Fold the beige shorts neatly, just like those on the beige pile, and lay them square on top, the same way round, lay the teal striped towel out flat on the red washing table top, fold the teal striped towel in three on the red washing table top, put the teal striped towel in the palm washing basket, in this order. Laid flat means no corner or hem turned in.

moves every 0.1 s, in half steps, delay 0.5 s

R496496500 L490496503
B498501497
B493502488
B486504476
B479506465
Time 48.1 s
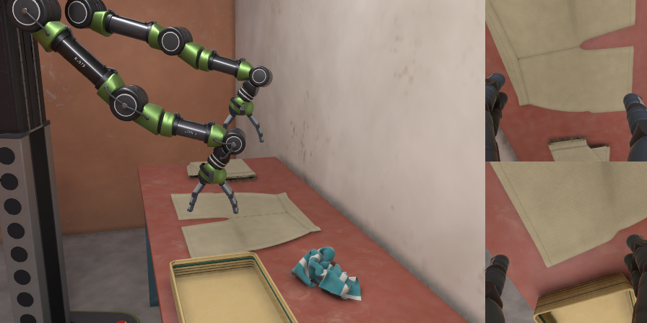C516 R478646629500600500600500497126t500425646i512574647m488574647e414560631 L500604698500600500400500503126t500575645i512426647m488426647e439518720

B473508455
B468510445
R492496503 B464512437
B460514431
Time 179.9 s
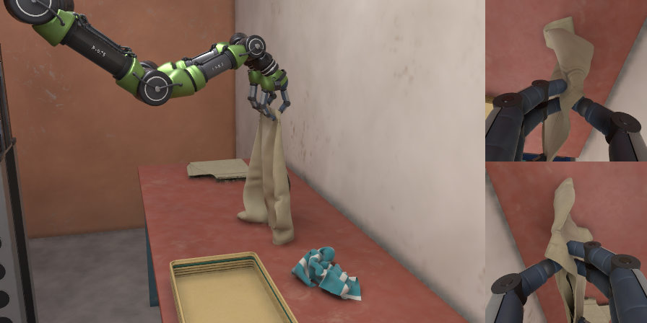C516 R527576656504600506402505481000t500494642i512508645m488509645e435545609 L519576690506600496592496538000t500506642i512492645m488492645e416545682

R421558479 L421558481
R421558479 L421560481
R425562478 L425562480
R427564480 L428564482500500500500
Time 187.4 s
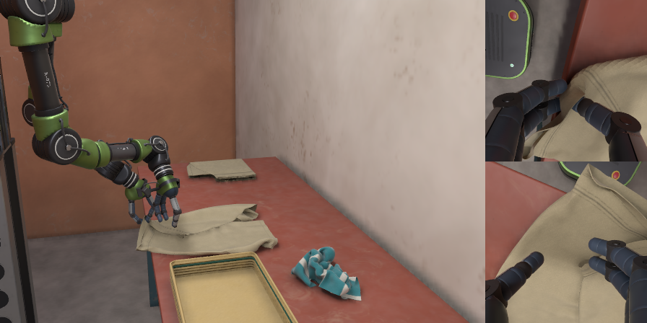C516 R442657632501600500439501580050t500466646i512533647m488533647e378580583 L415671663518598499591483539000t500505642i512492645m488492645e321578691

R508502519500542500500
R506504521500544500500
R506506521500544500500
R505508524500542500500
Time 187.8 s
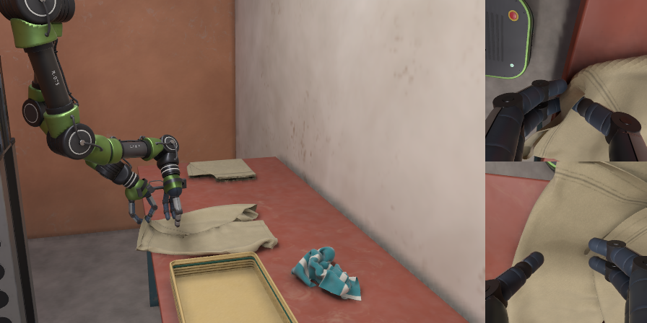C516 R446658635501600500463501593050t500466646i512533647m488533647e385578590 L415671663518598499591483539000t500505642i512492645m488492645e321578691

R503510526500542500500
R503514528500542500500
R501514530500542502500
R499516530500542502500
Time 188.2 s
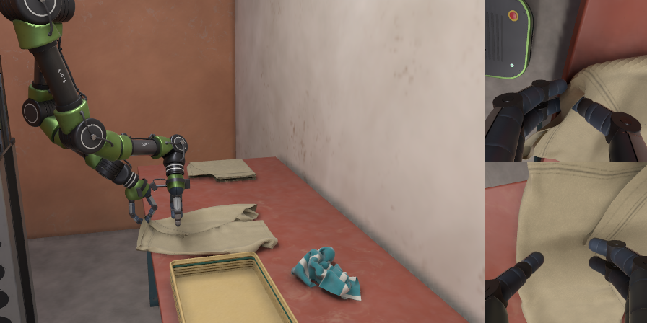C516 R447658639501600500485501599050t500466646i512533647m488533647e390576595 L415671663518598499591483539000t500505642i512492645m488492645e321578691

R498516532502544500500
R496518533502544500500
R493516531502540500500
R494510519500528500500
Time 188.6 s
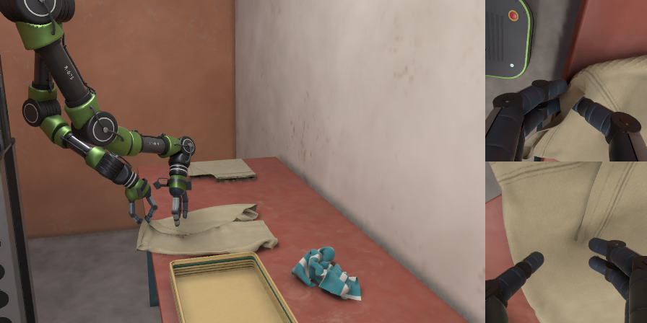C516 R448661644501600499512501599050t500466646i512533647m488533647e396572602 L415671663518598499591483539000t500505642i512492645m488492645e321578691

hold
hold
hold
hold
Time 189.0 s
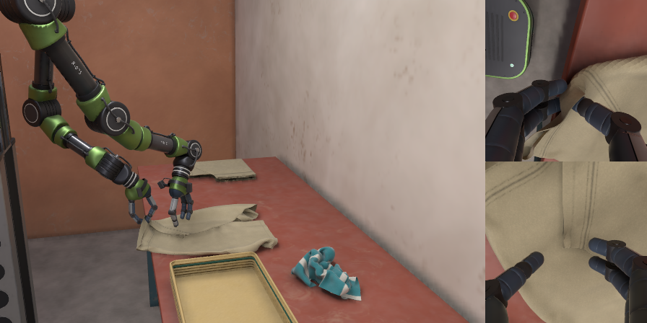C516 R448664650500600499541500591050t500466646i512533647m488533647e406564612 L415671663518598499591483539000t500506642i512492645m488492645e321578691

hold
hold
hold
hold
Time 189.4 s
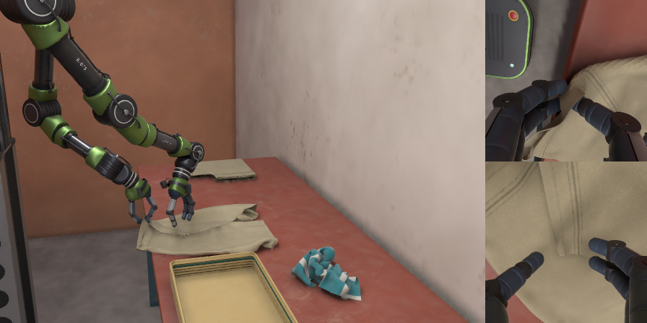C516 R448665652500600499550501587050t500466646i512533647m488533647e407563614 L415671663518598499591483539000t500506642i512492645m488492645e321578691

R500500498 L498498498
R500508498e504508502 Le496510502
R500518498e502520502 L498496498e493518505
R498530498e502532500 Le489528505
R498534498e502536500 L498498498e487532508
R498536498e502538500 Le489534507
R498532498e502534500 Le491532505
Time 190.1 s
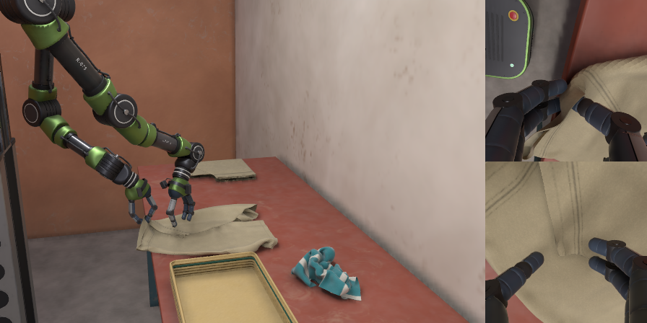C516 R448666652500600499549500587050t500466646i512533647m488533647e408563614 L415671663519598499591483539000t500506642i512492645m488492645e321578691

R498524498e502526500 L500500498e494524503
R498512498e502514500 L498500498e498514502
Re502504502 Le500506500
hold
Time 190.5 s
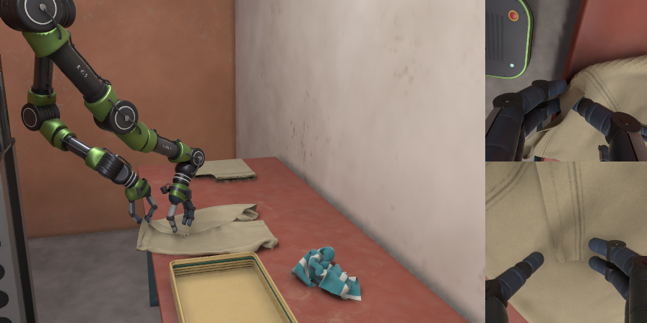C516 R448671652500600499549500587050t500466646i512533647m488533647e408567614 L415671663519598499591483539000t500506642i512492645m488492645e319582692

hold
hold
R498502498502500500500
R498504496504500500500
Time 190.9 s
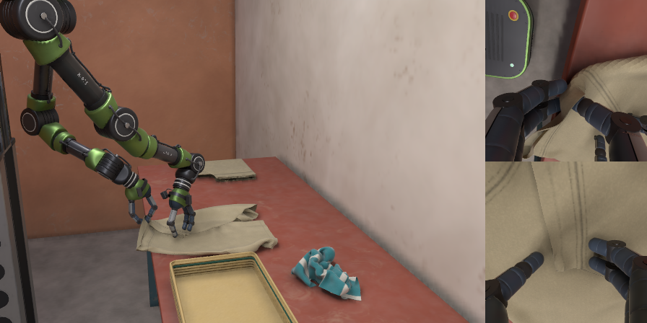C516 R448675652500600499549500587050t500466646i512533647m488533647e407572614 L415671663518598499591483539000t500506642i512492645m488492645e317586693

R498504496506500497500
R498504496506500497500
R496504496506498497500
R496506496506498497500
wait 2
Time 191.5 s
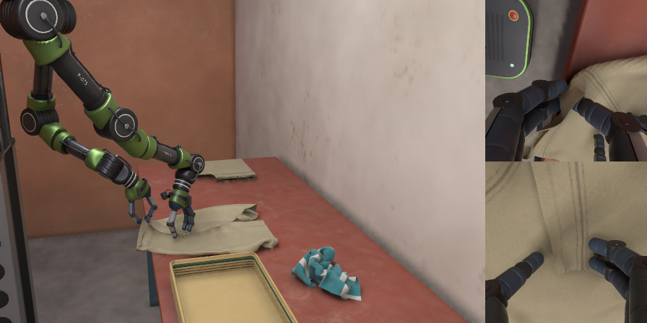C516 R448676652501600501549499587050t500466646i512533647m488533647e407574613 L415671663518598499591483539000t500506642i512492645m488492645e317586693

hold
R500500500502500500500t500501500i500499500m500499500
R500500502504500498500t500507499i500495499m500495499
R500500502t500515497i500489498m500488498
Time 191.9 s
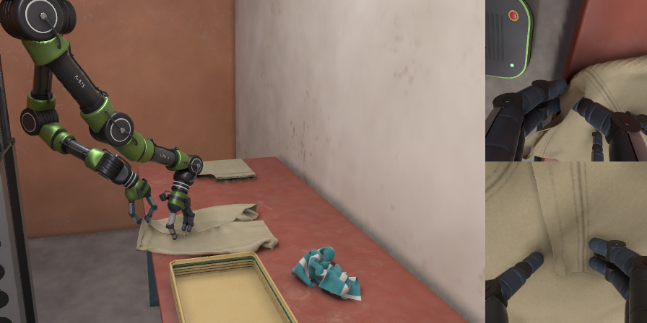C516 R447677652502600504549495587050t500466646i512533647m488533647e405576610 L415671663519598499591483539000t500506642i512492645m488492645e317586693

R500500504504500498500t500523493i500482496m500482496
R502500504t500523492i500481495m500481495
R502500504t500516495i500485497
R502500504502500500500t500505500i500493499m500493499
R500498504t500500502i500497500m500499501
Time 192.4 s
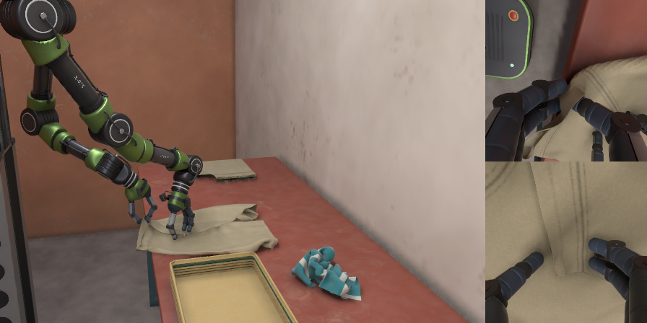C516 R448677652503600505549494587048t500467646i512532647m488532647e404576610 L415671663518598499591483539000t500506642i512492645m488492645e317586693

R500498502502500498500t500497503i500499501m500503503
R500498502t500493503i500503502m500506503
R500500502502500498500t500491504i500505503m500508503
R502500504t500494503i500504502m500504502
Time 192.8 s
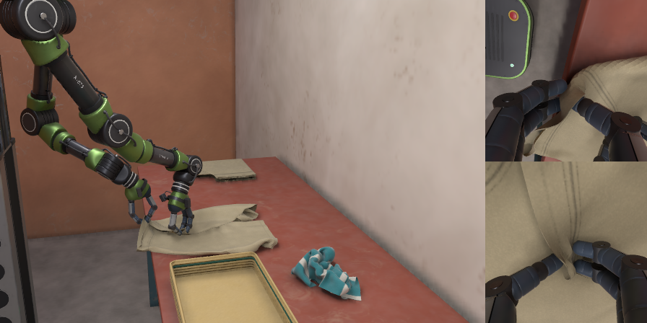C516 R448677653504600507549492587007t500490639i512515643m488512642e404576610 L415671663518598499591483539000t500506642i512492645m488492645e317586693

R502500504502500500500i500502501
R502500504502500500500t500504499i500498499m500497500
R502500504t500511496i500492498m500492498
R502500504502500498500t500518492i500486495m500487495
